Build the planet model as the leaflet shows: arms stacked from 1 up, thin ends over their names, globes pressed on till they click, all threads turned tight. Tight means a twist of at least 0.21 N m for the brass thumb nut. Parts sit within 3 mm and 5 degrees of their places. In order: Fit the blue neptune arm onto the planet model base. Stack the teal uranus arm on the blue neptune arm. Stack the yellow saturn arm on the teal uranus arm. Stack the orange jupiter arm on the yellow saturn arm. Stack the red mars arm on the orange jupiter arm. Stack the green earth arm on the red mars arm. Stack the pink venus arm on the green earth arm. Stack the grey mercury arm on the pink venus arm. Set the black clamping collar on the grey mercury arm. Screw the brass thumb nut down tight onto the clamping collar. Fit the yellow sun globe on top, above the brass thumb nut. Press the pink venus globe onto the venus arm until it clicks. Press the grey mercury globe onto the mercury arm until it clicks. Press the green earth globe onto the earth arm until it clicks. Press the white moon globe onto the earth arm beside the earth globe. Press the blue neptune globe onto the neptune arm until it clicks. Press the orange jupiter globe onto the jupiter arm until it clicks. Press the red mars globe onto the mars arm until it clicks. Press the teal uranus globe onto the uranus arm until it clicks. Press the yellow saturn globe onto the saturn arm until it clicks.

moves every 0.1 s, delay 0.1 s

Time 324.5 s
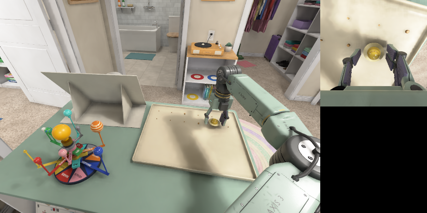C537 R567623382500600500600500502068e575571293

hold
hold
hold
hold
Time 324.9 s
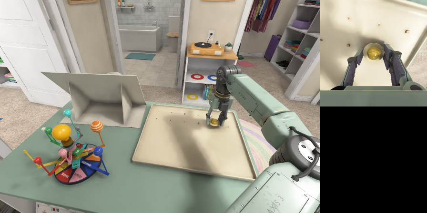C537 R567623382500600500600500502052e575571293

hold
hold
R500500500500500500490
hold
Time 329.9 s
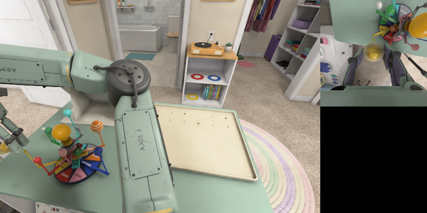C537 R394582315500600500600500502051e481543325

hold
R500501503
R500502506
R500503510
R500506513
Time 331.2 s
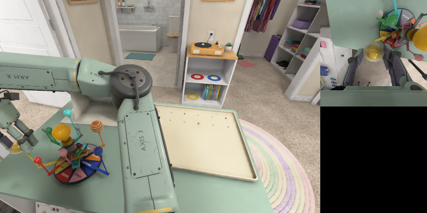C537 R394589320500600500600500502051e482546327

R500511501
R500512501
hold
hold
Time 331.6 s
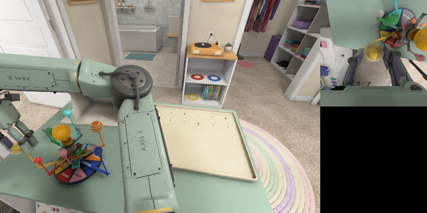C537 R394590320499600500600501502051e482547328

R500505502
R500501501500500499511
R500500501
R500500501
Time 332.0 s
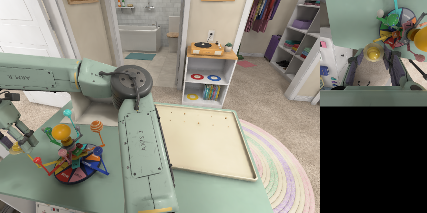C537 R394590320499600499600501502051e483547328

hold
hold
hold
R500495500
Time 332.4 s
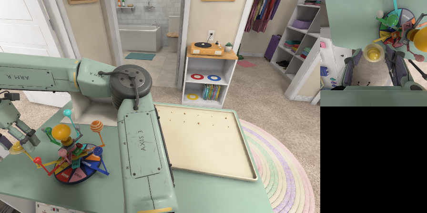C537 R394590320500600500600500502063e482546327

R501489500
R503480501
R506473502501501500528
R514469504
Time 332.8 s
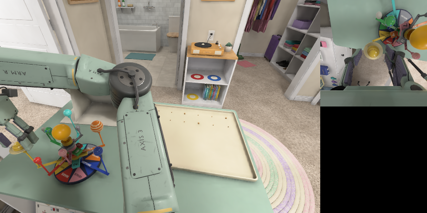C537 R394587320500600500600500502063e482544326

R524467508500500500500e518490498
R535472513
R543477515
R549483517
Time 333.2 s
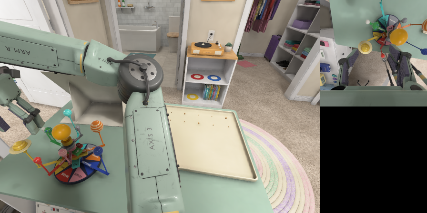C537 R402573323500600500600500502080e490539325

R552487518
R554492519
R555495519e546508498
R556497519e545510496
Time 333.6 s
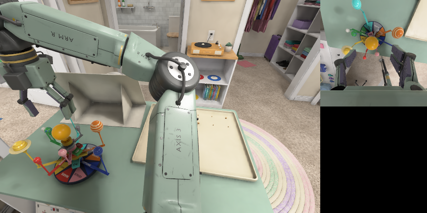C537 R426566331499600500600501502091e510539325

R555498519e544510493
R555499519e545503486
R554499519e544498481
R547500516e536501483
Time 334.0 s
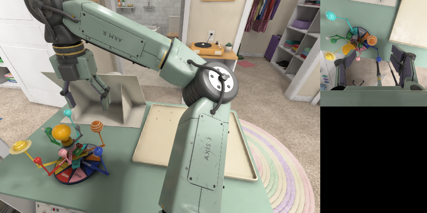C537 R450565340499600500600501502091e530542321

R542501514e530500483
R534503512e525495481
R527504509e519496485
R516505506
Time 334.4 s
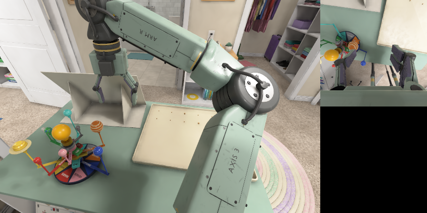C537 R469565346500600500600500502091e544541313

R509506504
hold
R501501500
hold
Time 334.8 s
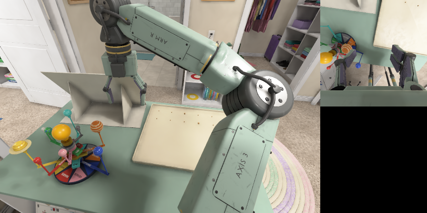C537 R473567348500600500600500502091e548542311

hold
hold
hold
hold
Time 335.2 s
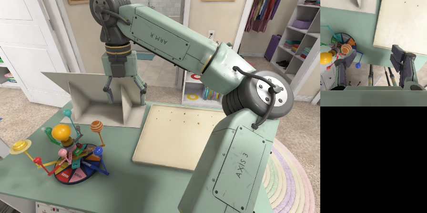C537 R473567348500600500600500502091e548542311

hold
hold
hold
hold
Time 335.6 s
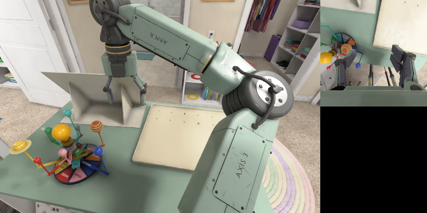C537 R473567348500600500600500502091e548542311

done
